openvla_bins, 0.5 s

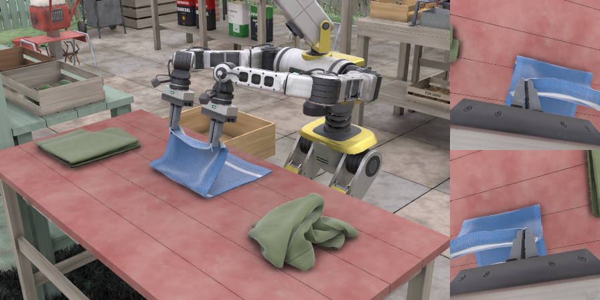R -168 -82 1818, -17 96 22, -66 -28 70, 4. L -34 -24 1673, -18 96 22, -65 -29 71, 4. Base. Camera 1609, -3 -91 -40

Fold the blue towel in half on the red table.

128 128 128 128 128 128 0 128 128 128 128 128 128 8 86 128 128
